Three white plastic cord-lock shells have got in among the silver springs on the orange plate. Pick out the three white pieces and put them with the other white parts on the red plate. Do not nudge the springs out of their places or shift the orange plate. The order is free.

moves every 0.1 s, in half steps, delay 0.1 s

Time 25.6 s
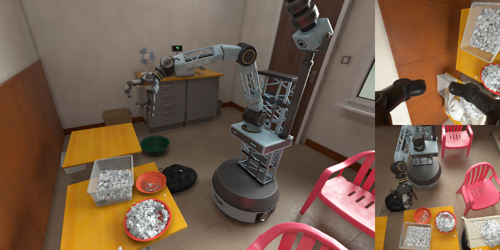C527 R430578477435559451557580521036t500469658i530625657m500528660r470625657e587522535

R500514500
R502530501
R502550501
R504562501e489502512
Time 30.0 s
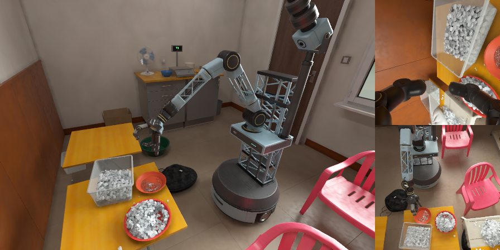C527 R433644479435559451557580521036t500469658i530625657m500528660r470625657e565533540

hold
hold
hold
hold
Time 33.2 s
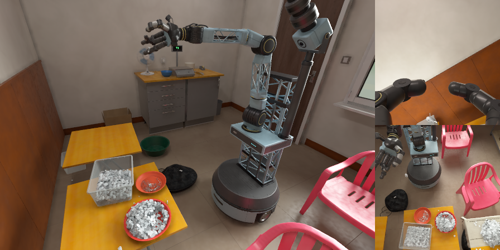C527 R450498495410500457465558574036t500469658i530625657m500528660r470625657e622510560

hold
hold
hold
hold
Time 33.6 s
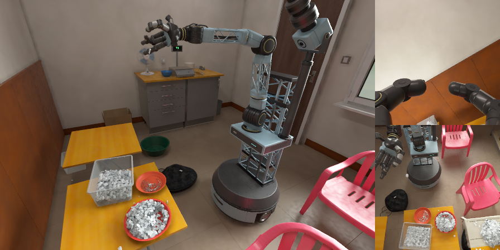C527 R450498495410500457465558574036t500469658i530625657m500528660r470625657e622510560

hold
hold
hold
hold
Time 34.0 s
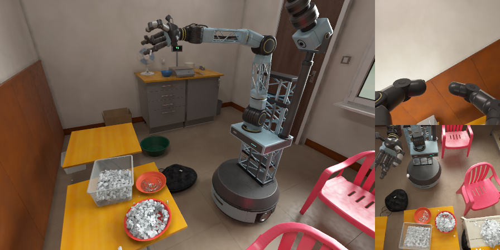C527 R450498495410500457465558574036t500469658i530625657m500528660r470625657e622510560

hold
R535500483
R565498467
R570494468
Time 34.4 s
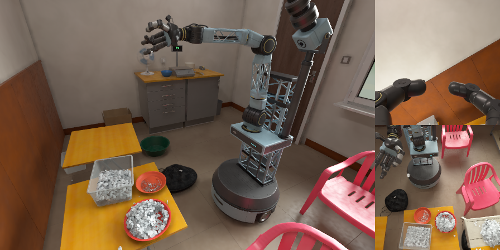C527 R452498494410500457465558574036t500469658i530625657m500529660r470625657e624510560

R541500483
R519506488502500499500
R521500487
R522498491
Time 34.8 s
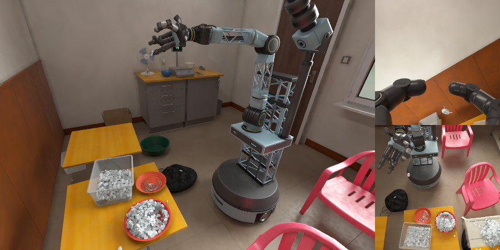C527 R462498490410500457465558574036t500469658i530625657m500529660r470625657e630510565

R520500492
R522500489e519500494
R522500489e520500490
R515500493e515500489
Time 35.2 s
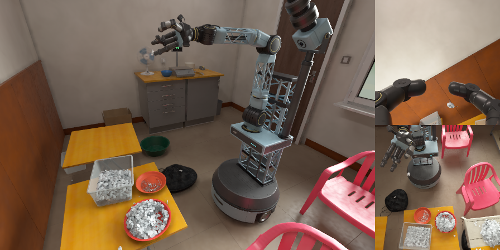C527 R466497488410499457464557574036t500469658i530625657m500529660r470625657e633510565

hold
hold
hold
hold
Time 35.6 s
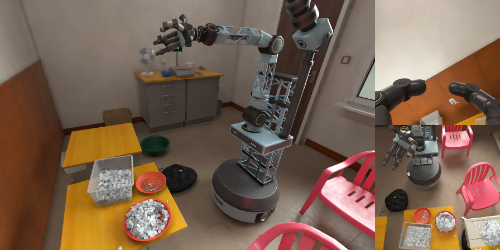C527 R469497486410500457464557574036t500469658i530625657m500529660r470625657e635510564

hold
hold
hold
hold
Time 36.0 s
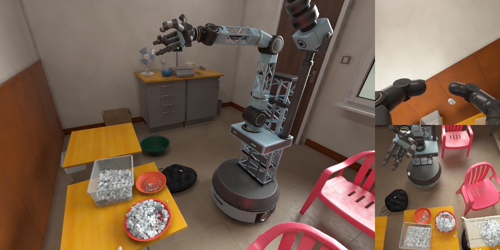C527 R468497486410500457464557574036t500469658i530625657m500529660r470625657e635510564

hold
hold
hold
hold
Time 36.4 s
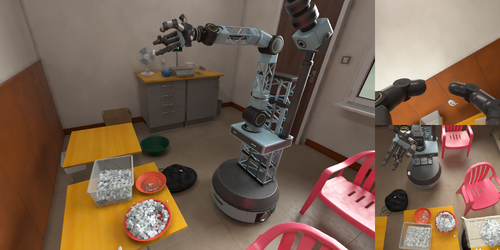C527 R469497486410500457464557574036t500469658i530625657m500529660r470625657e635510564

hold
hold
hold
hold
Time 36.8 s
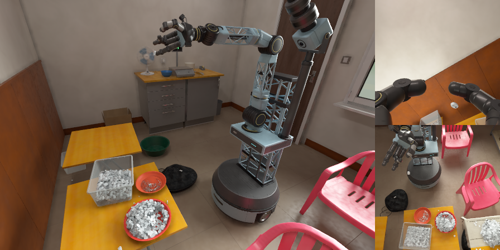C527 R468497486410500457464557574036t500469658i530625657m500529660r470625657e635510564

hold
hold
hold
hold
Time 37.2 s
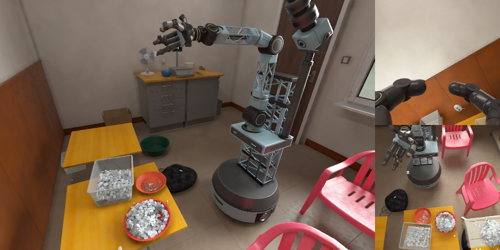C527 R468497486410500457464557574036t500469658i530625657m500529660r470625657e635510564

hold
R505514496e498500515
R509528495
R514540490
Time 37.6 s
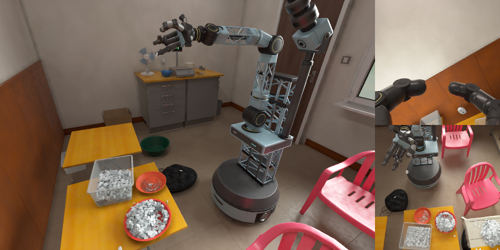C527 R468497486410500457464557574036t500469658i530625657m500528660r470625657e635510565

R514546490e499502523
R515556489e501502523
R519566488
R521566487
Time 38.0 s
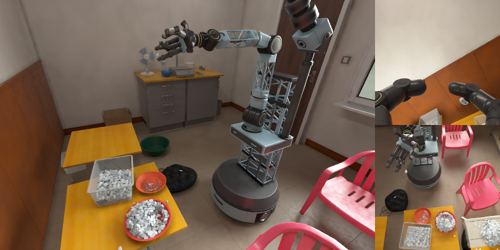C527 R471506485410500457464557574036t500469658i530625657m500529660r470625657e635510569

R521570485
R517562488
R510536493
hold
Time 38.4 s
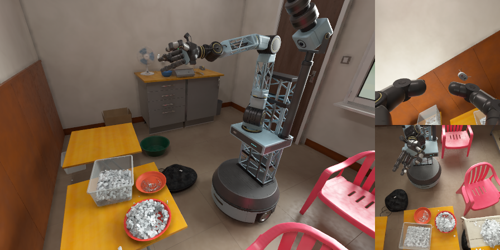C527 R475518482410500456464557574036t500469658i530625657m500529660r470625657e636510572

hold
hold
hold
hold
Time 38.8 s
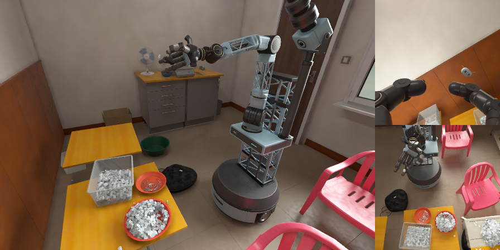C527 R476520481410500457464557574036t500469658i530625657m500529660r470625657e636510572

hold
hold
hold
hold
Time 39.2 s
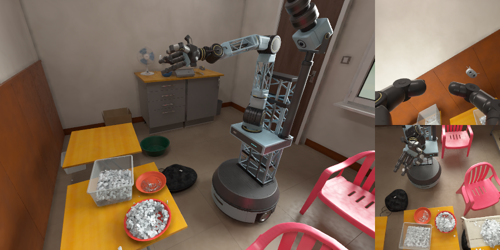C527 R476520482410500457464557574036t500469658i530625657m500529660r470625657e636510572

hold
hold
hold
R502512533
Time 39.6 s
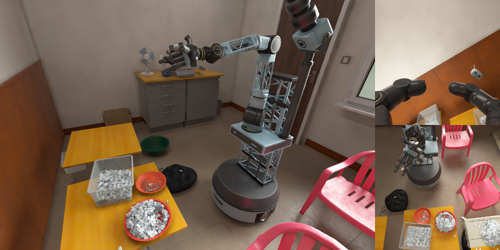C527 R476520482410500457464557574036t500469658i530625657m500529660r470625657e636510572

R506524561e519502534
R505520559e518504532
R504508526
hold
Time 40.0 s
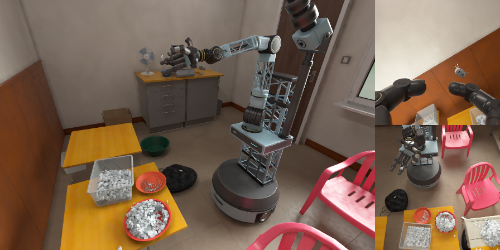C527 R476523491410499457464557574036t500469658i530625657m500529660r470625657e638511577

hold
hold
hold
hold
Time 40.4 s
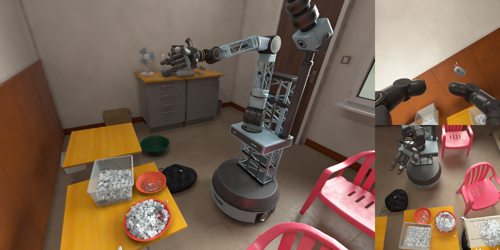C527 R476524491410500456464557574036t500469658i530625657m500529660r470625657e638511578

R500500500
hold
hold
hold
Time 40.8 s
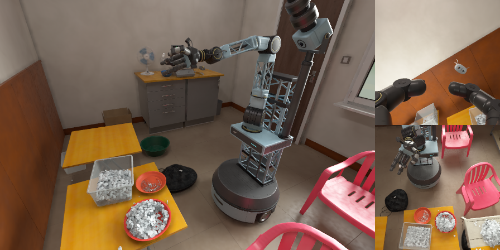C527 R476524491410500457464557574036t500469658i530625657m500529660r470625657e638511578

hold
hold
hold
hold
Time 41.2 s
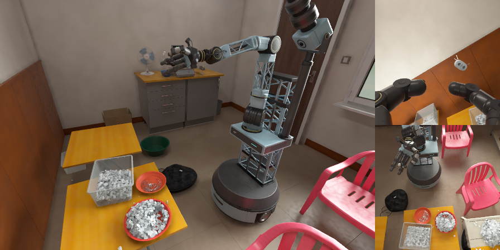C527 R476524490410500457464557574036t500469658i530625657m500529660r470625657e638511578

hold
hold
hold
hold
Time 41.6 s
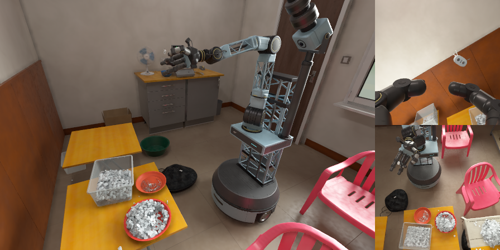C527 R476524490410500457464557574036t500469658i530625657m500529660r470625657e638511578

hold
hold
hold
hold
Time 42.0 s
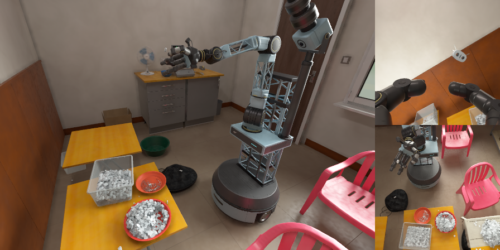C527 R476524490410500457464557574036t500469658i530625657m500529660r470625657e638511578

hold
hold
hold
hold
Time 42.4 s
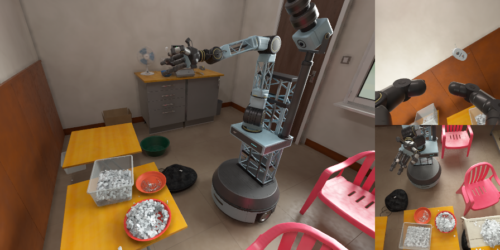C527 R476524490410500457464557574036t500469658i530625657m500529660r470625657e638511578

hold
hold
hold
hold
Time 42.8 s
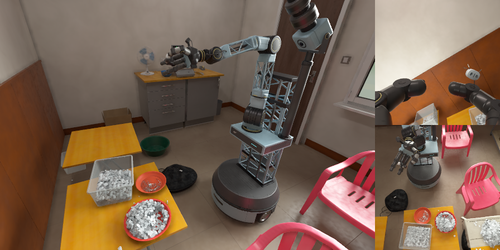C527 R476524490410500457464557574036t500469658i530625657m500529660r470625657e638511578

hold
hold
hold
hold
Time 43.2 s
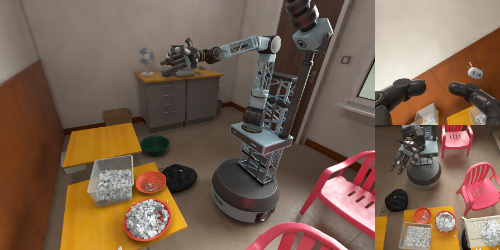C527 R476524490410500457464557574036t500469658i530625657m500529660r470625657e638511578

hold
hold
hold
hold
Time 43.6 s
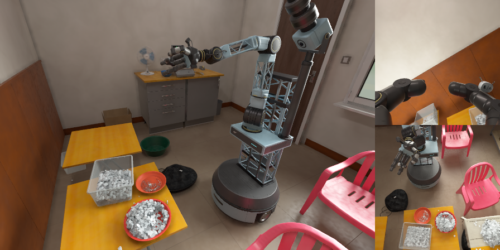C527 R476524490410500457464557574036t500469658i530625657m500529660r470625657e638511578

hold
hold
hold
hold
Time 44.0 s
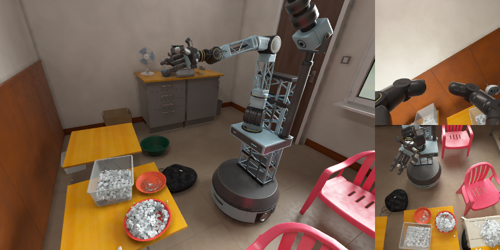C527 R476524490410500457464557574036t500469658i530625657m500529660r470625657e638511578

hold
hold
hold
hold
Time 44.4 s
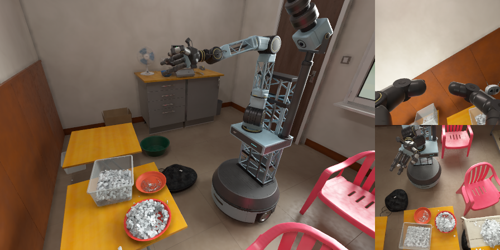C527 R476524490410500457464557574036t500469658i530625657m500529660r470625657e638511578

hold
hold
hold
hold
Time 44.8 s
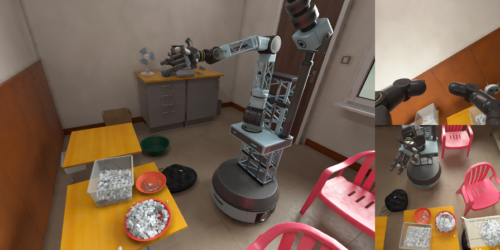C527 R476524490410500457464557574036t500469658i530625657m500529660r470625657e638511578

hold
hold
hold
hold
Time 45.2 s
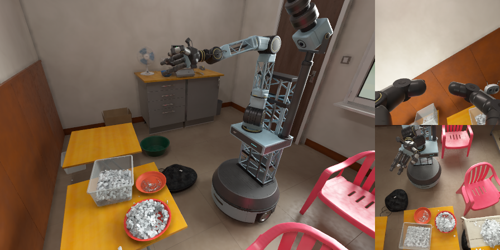C527 R476524490410500457464557574036t500469658i530625657m500529660r470625657e638511578

hold
hold
hold
R500510500499508502500
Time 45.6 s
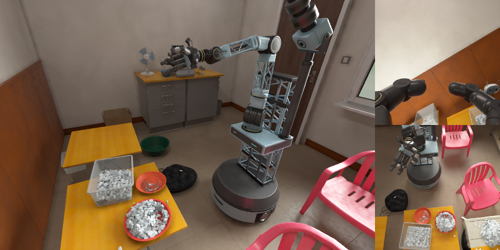C527 R476524490410500457464557574036t500469658i530625657m500529660r470625657e638511578

R501520502500516506500
R501532502500524508500
R501536504499530511500
R507532508499534511500
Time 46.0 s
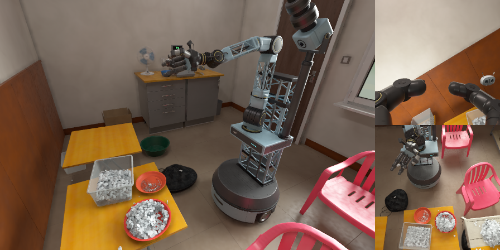C527 R477527491406497465469556577036t500469658i530625657m500529660r470625657e640510573

R516520512500536513500
R525504520498536513500
R527500521498536513500
R529496520500536513500
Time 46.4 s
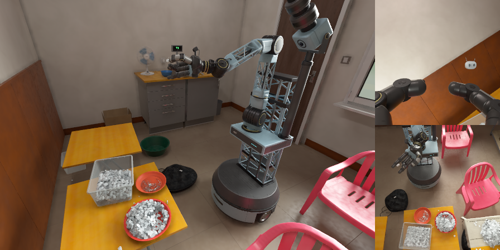C527 R479531494401489487483555582036t500469658i530625657m500529660r470625657e638510569

R530494522500536513500
R533486532498536513500
R535478546498536513500
R533472553497532511500
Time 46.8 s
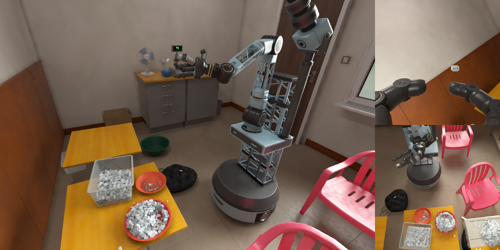C527 R486530500403480511498554584036t500469658i530625657m500529660r470625657e636510566

R526474551499526509500
R517482535500518506500
R507490517499510504500
hold
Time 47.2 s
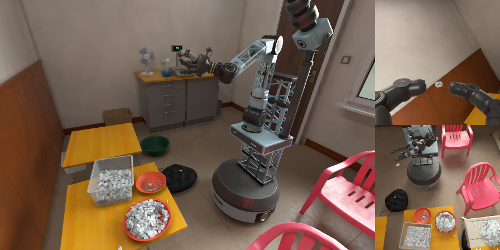C527 R491525509407475528510555583036t500469658i530625657m500529660r470625657e637510566

hold
hold
hold
R500500500
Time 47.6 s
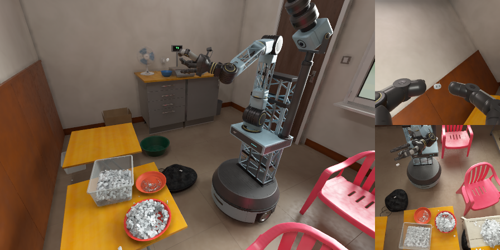C527 R492524510408474529511555583036t500469658i530625657m500529660r470625657e636510565

hold
hold
hold
hold
